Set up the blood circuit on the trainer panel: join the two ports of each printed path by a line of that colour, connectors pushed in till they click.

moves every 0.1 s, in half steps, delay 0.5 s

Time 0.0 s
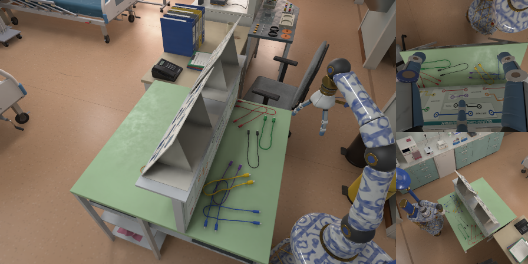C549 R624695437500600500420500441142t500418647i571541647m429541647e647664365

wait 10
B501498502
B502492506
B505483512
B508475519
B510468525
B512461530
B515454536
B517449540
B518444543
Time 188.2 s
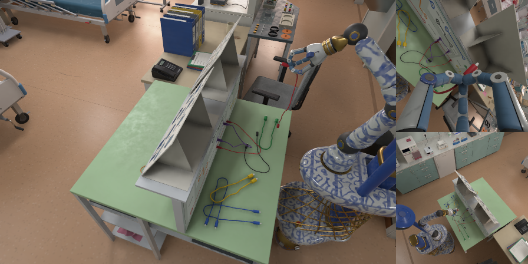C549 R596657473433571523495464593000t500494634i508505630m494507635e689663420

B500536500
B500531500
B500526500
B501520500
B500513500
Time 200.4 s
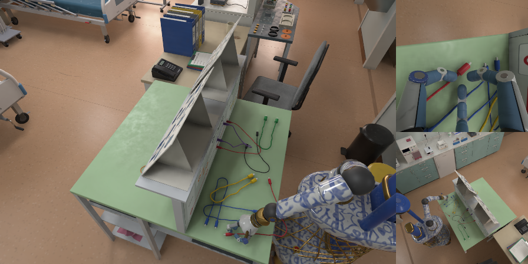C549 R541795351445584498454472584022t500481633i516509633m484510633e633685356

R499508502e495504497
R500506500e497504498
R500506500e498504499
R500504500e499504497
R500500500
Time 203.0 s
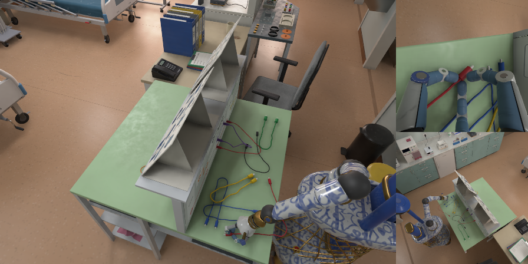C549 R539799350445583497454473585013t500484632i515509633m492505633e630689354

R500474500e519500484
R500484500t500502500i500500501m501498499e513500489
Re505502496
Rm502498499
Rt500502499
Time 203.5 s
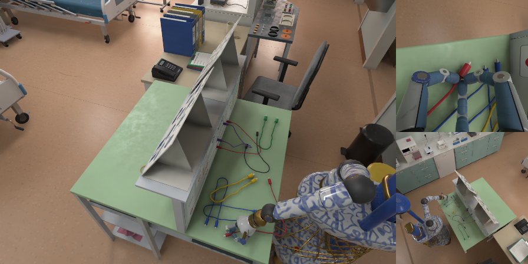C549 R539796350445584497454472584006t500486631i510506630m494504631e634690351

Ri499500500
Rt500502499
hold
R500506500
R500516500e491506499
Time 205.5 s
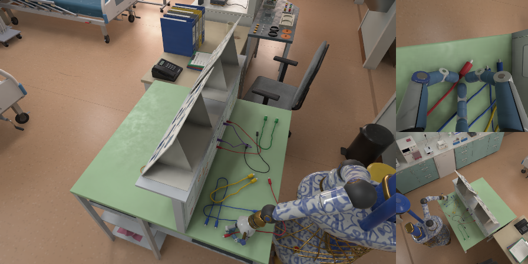C549 R539798350445584498454472584017t500483633i514508633m486508633e634692347

R513470505e527492490
R511474504e522490494
R506488501e511496497
Re503500499
hold
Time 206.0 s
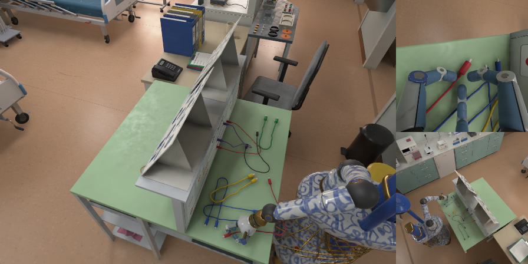C549 R540796351445584497454472584022t500481633i516510633m483510633e636692347

hold
R500502500500494500500e495498504
R497502501500488500500e491494511
R497502501500484500500e491496511
R497502501500480500500e492500505
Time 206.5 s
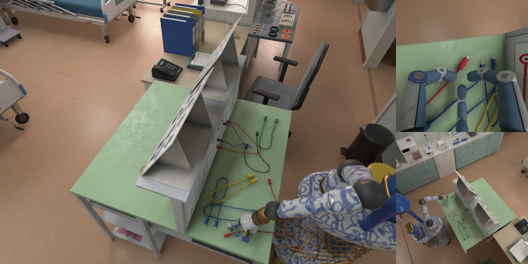C549 R542792351445584497454472584022t500481633i516510633m483510633e640690346

R497502501499480502500e492506498
R498504499499480502500e493512491
R498504499500482500500e493514491
R498504499500486500500
Re498506496
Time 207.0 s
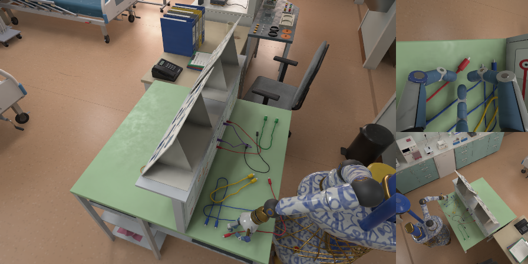C549 R541793351446584492446472579022t500481633i516510633m483510633e639689348

hold
hold
hold
hold
R497504501
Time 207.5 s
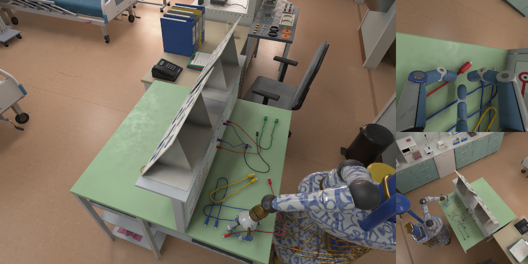C549 R541794351447583483434472570022t500481633i516510633m483510633e637692346

R494506499
R492506498
R492506498
R492506498
R494506499
R494506499
R494506499
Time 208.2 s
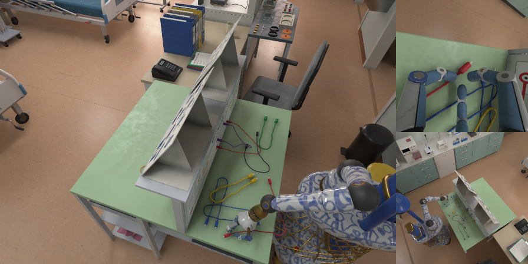C549 R540794350447583483434472570022t500481633i516510633m483510633e636693345

R497506498
R498506499498498499500e500514488
R498506499e500520484
R498506499500500500500e502516485
R499504502
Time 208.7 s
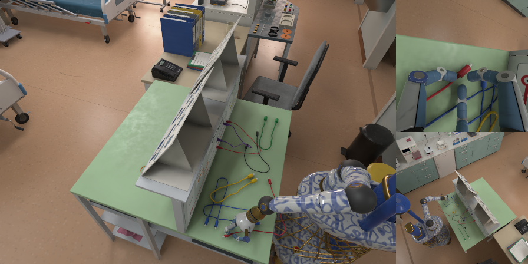C549 R538797350447583484434472570022t500481633i516510633m483510633e634696345

R502506501
R502506501
R500504500
R500504500
R500500500
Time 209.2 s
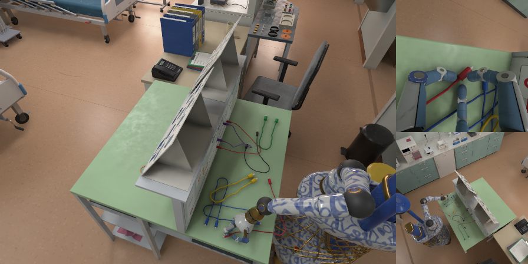C549 R537798349447583483434473570022t500481633i516510633m483510633e634699342

hold
hold
hold
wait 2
R500502500t500504500i497498500m503498500
R500504500t500505500i496497500m504497500
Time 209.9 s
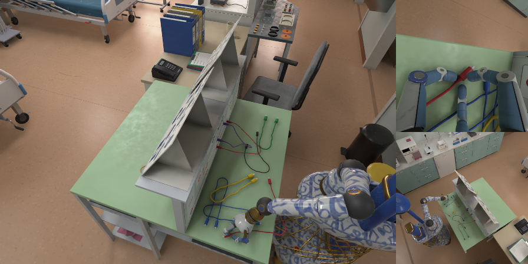C549 R538799349447583483434473570022t500481632i516510633m484510633e634700341

R500506500t500505500i496497500
R500508500t500504500i500501500m504497500
Rt500504500i500501500m504498500
R499508502t500499500m504498500
Rm504497500
Rm504497500
Rt500501500i499500500m501499499
Rt500503499i496499498m503498497
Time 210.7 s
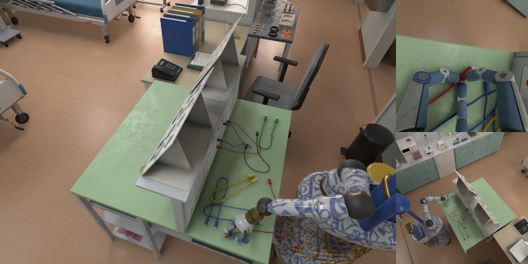C549 R538799349447583483434473570014t500487632i516508633m488507633e634700341

R500500500i495499498m504498496
R499492502i495498498
R497484501t500503499m504497497
R500478500i498499499
R500476500
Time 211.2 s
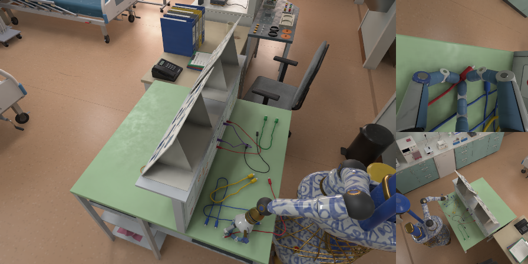C549 R538800349447583483434473570012t500486632i516508632m491505633e634700341

R500476500t500503499i498499500
R500484500t500502499i499500500
Rm503498498
Rt500502499i499500500m504497498
Rt500503498i499499499m504497497
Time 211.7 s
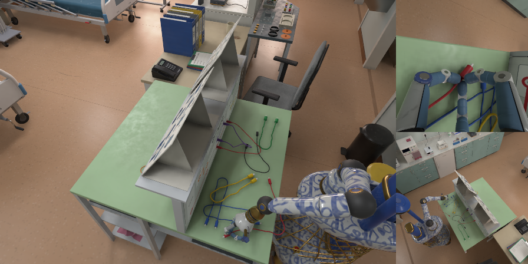C549 R538796350447583483434473570007t500488632i512507630m493505632e635698342

R499496502t500504498i497498499m505496496
R496480502500504500500t500507496i494496496m509494493
R492460505500510500500t500509495i492495495m511492491
R486446508501516503500t500509494i492495495m512492490
R478444513500522504500t500509494m512491489
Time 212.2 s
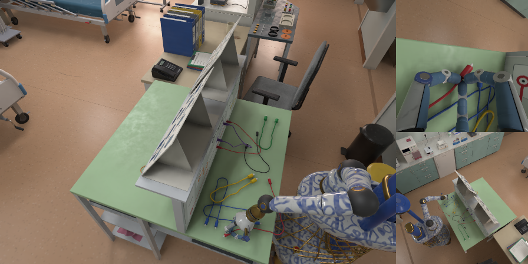C549 R538793349447583483434473570006t500489632i511507630m493505633e636697343

R472458516500528504500t500509494i494498497
R468476518500532504500i494498497m513490489
R466488522500534507500
R466496522500534507500t500509494
R465500519501534505500i493497496
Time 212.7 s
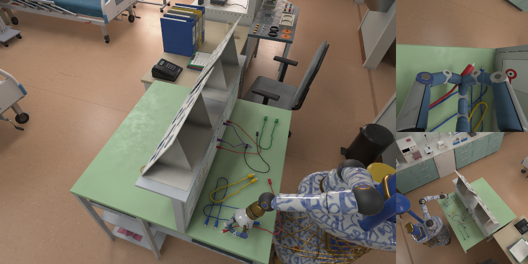C549 R535784351445583488441472576001t500490632i507503628m494506633e639694343

R463502520501534505500
R461504523501534505500t500510494
R455508524501534505500
R448518525501530505500m513489488e454554507
R446526524500522504500t500510493m514489488e447536522
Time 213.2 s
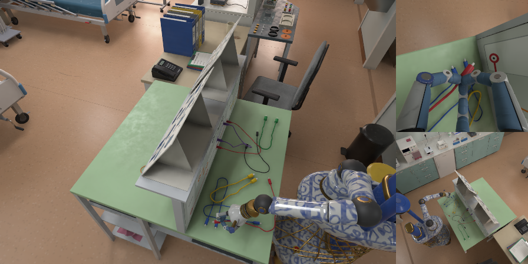C549 R526779357440580506469470590001t500491632i507503628m494506633e639703337

R452528522501514503500t500511492i491496494m515488486e451524527
R460526516501506503500t500512491i489495492m517487484e461512526
R479516508t500514489i488494490m518486482e479504515
R495504501499500502500e495500504
Rt500510493i492496494m514488487
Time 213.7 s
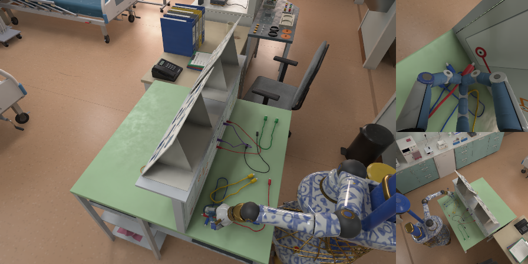C549 R513782364442577525498468595000t500492633i507503629m494507634e630720333

hold
hold
hold
hold
hold
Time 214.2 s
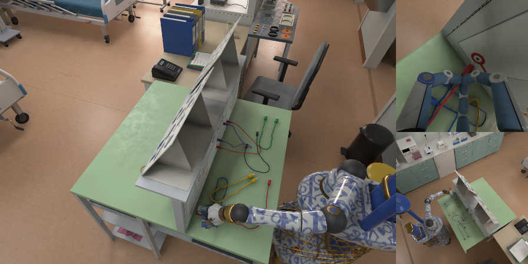C549 R506787367442577528503468595000t500492633i507503629m495507634e621724338

hold
R499500502499502497500
R495498501499506497500
R492498502499508497500e486502512
R492498502499508495500
R492498505499508495500
R492500505498508496500
R493500503
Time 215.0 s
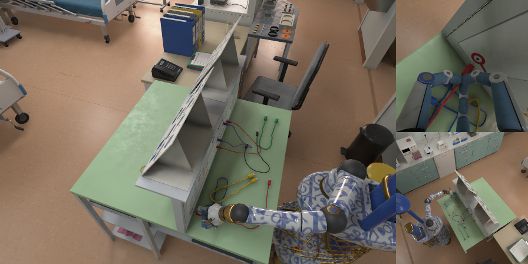C549 R506787367443577528503468595000t500492633i507503630m495507634e621724339

R493500503
R495500501
R493500503
R493500503501500503500
R493500503504500509500t500511492m514487486e506496494
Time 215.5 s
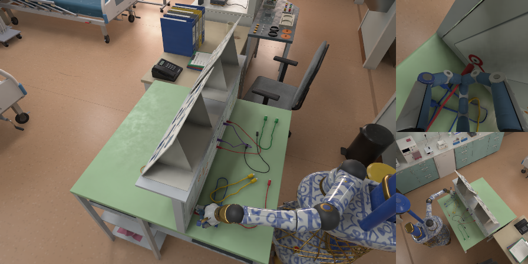C549 R504786368448580532510469594000t500492633i507503630m495507634e616726342

R494498506506498513500t500512491i490495492m516487484
R500500500500500500500t500514490i488494490m518485482
R500502500498500496500
R499500502500500500500
Rm518485481
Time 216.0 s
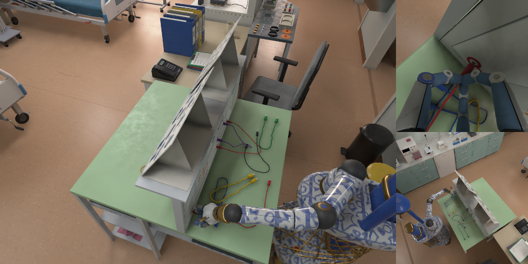C549 R502787368448579532510469594000t500492633i507503629m495507634e615727343

hold
hold
hold
R499498502504498509500
R499498502506498517500e524500479
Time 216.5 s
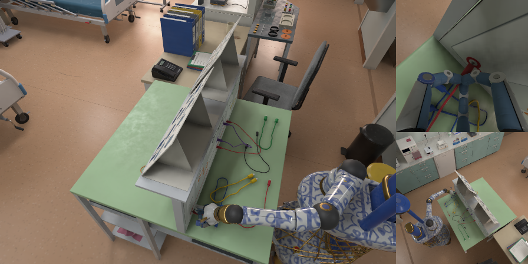C549 R502787368445577533511468594000t500492633i507503630m495507634e616726342

R500498500508498521500
R498496499508496521500
R496496500505496515500
R491496504
R490498505501500503500
R487498506
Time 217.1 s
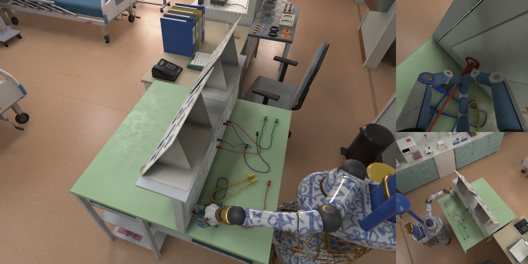C549 R502786368440573534512467593000t500492633i507503630m495507634e619726340

R484500507
R483500509
R480500509
R479500511
R478500513
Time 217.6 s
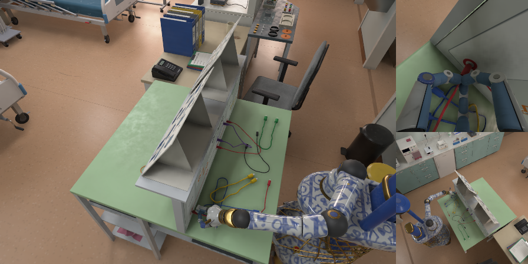C549 R502786368432565535514465592000t500492633i507503630m495507634e622728336

R476502513e481500516
R477500512e480496518
R475498511e481498516
R472496511e481502516
R496504502500500500500
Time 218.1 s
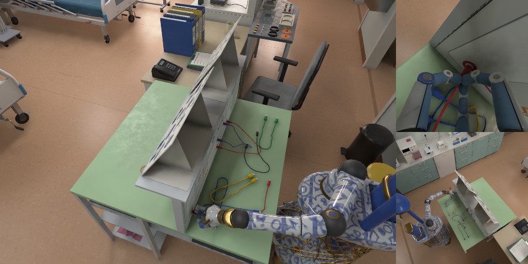C549 R500786368432565535514465592001t500492633i506503629m494507634e621728337

hold
hold
R492502505
hold
hold
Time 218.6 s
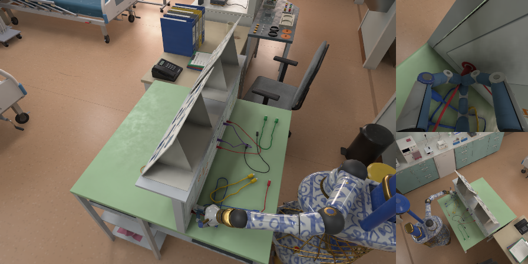C549 R500786369433565535514464592001t500492632i506503629m493508634e620727339

Ri487493490
R496502502t500511491i490495492m517487484
R500502500t500502496i498500498m506493492
R504502500t500492499i507505502m494500497
R508500498t500489501i510507503m490503499
R512498496t500489502m488503500
R514494492t500494501m490503501
R520490491500502500500t500499500m496501501
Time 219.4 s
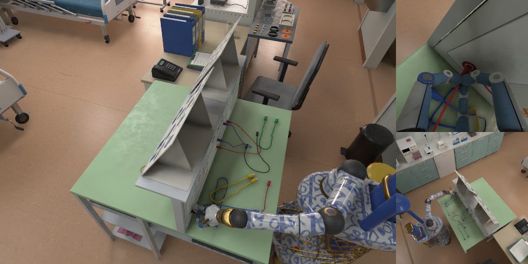C549 R500786369433565535514465592001t500492633i506503629m494507634e620727338

R529484490498504499500
R547474488499506497500m501500500
R562464490499510497500
R576458501499518497500
R585458518499524495500
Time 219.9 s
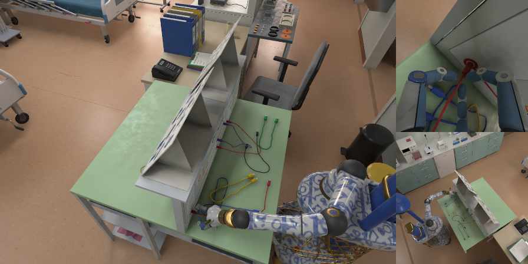C549 R502786368433565535514464592022t500480633i516509632m484510632e623726337

R587466529497530493500
R585476537497536493500
R579488543497538493500
R574494544497538493500
R573498546494538494500
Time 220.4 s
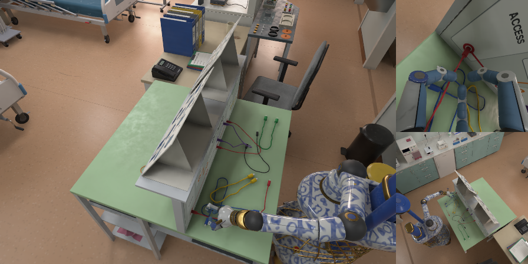C549 R517779366437566540521465591023t500481633i517510632m483510633e635720330

R573500546494538494500e510490499
R570500547494538494500e507480504
R570498547494540494500e504484505
R570498547494538494500
R570498547493538496500
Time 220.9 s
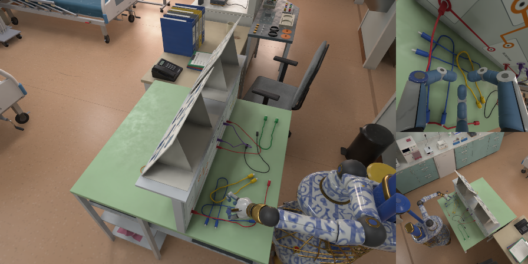C549 R540773377455571554546467582022t500481633i517510632m483510633e646718326

R570500547493538496500
R572500548493538496500
R572504548494538499500
R570510547494538499500
R567528545494536499500
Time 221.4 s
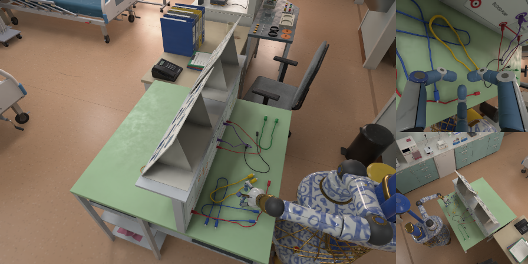C549 R560773390479576561571469564022t500481633i517510632m483510633e650715326

R560546543494532499500
R547562535494524499500
R531568526497516498500e473508507
R520562517498512499500e478494510
R514548511499508502500e482496510
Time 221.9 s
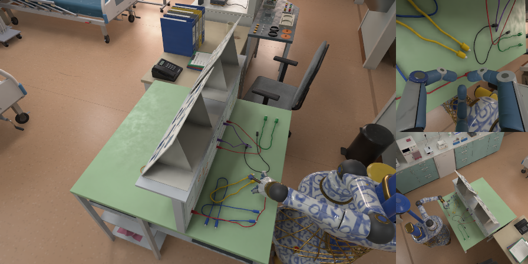C549 R580774402501581559588472537022t500481633i517510632m483510633e650713327

R509526505499504502500
hold
hold
hold
R501502503
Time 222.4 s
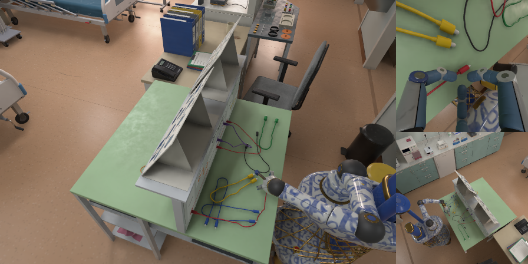C549 R592791411514583554594472519022t500481633i517510632m483510633e643715328

R503504507
R503506507
R503508507
R503508507
R506508506
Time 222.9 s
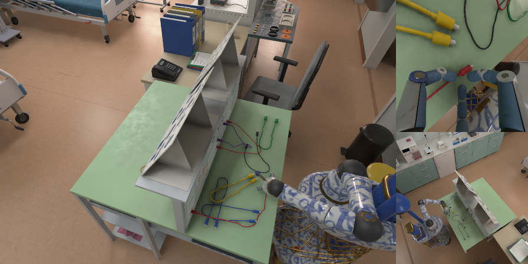C549 R593794411514584553595473518022t500481633i517510632m483510633e643715329

R504508505
R502508504
R501506503
R502506501
R500506500
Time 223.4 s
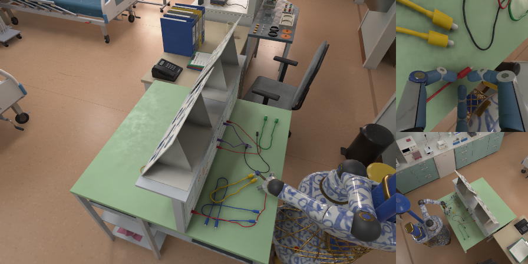C549 R594796413514584553595473518022t500481633i517510632m483510633e641715329

R500504500
R500504500
R500506500
R500506500
R500504500
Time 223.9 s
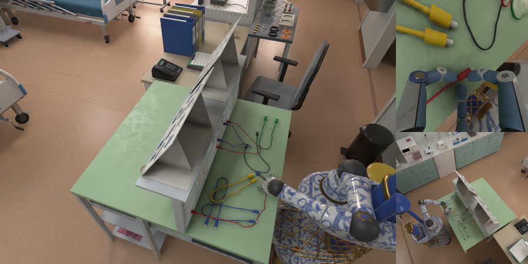C549 R595798414514583553595473518022t500481633i517510632m483510633e641716329

R500500500
Rm500499500
hold
Rt500499500
hold
hold
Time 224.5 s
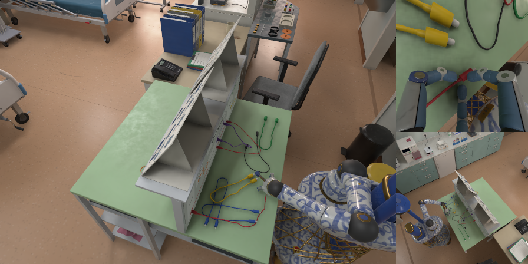C549 R594799414514584553595473518022t500481632i517510632m483510632e640717329

R502502501t500504500i497498500m503498500
R502504501i496497500m504498500
R500506500t500505500m504498500
R500508500t500504500i500499500m504497500
Rt500504500m504497500
Rt500499500i500500501m504497500
Rm504497500
Rt500499500m500499500
Rt500503499i497498499m502498498
Rt500504499i495498498m504498497
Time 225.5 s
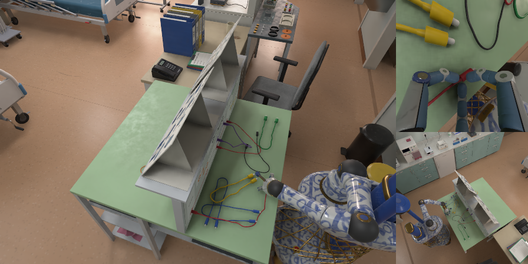C549 R595800414514583553595473518015t500486632i515509632m488508632e640717329

R502500501
R502492501m504497497
R499484502
R499480502t500503499
R500476500t500502499
R500476500t500503499i499499500m503497498
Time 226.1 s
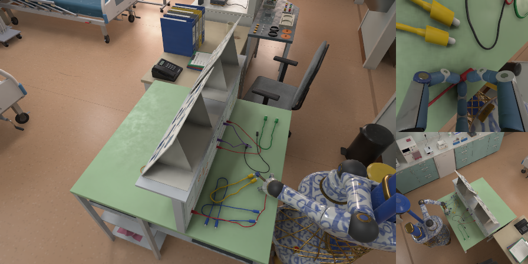C549 R595800414514584553595473518011t500487632i515509631m491506633e640717329

R502484501
Ri499499500
R500500500i499499500m504497497
hold
hold
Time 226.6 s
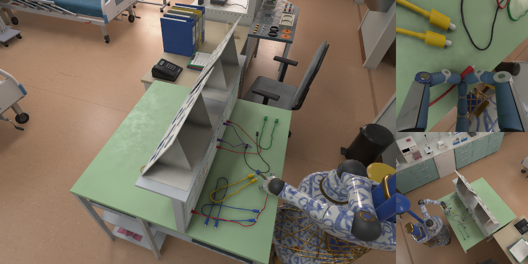C549 R595795414514584553595473518007t500489632i511507630m492506632e642715329

R496478500500498500500t500504498i498499499m506496496
R493456500500494500500t500507496i494497497m510494493
R490444501499490502500t500509494i492495494m512492490
R487436502495488504500t500509494i492495495m513492490
R487428502488488504500t500510494i493496496m513490489
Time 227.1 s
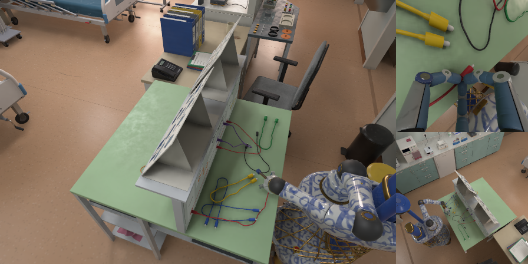C549 R595794414514584553595473518006t500489632i510506630m492505632e642714329

R485424502481486505500
R476424504476480504500t500511493i492496495m514489487
R466430506476472504500t500512492i491495494m515488486
R452454506483464506500t500512491i490495493m516488485
R439482505491458507500t500513491i489494492m517487484
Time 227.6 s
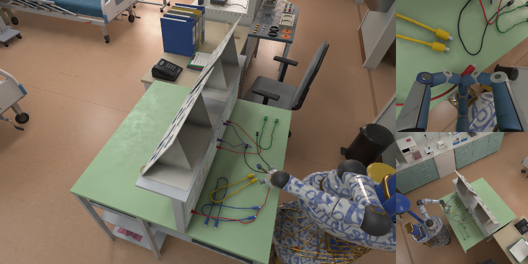C549 R592780414508586551593476526001t500491632i507503628m494506633e646707331

R432502504497456505500t500513490i488494491m517486483
R435514503497456505500
R435516503496454507500t500513490i488494490m517486482
R434516505496454507500
R432516504496454507500
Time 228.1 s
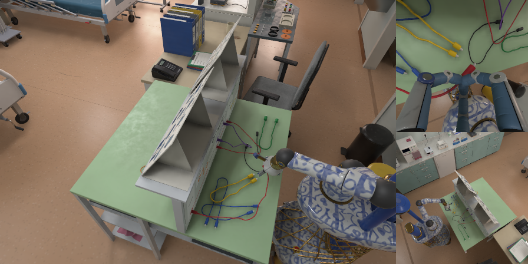C549 R582763414493594534584487553000t500492632i506503629m494507633e650686345

R432516504494454506500
R434516505492454505500
R434518505494454506500
R436524506496458514500
R438528507496464526500
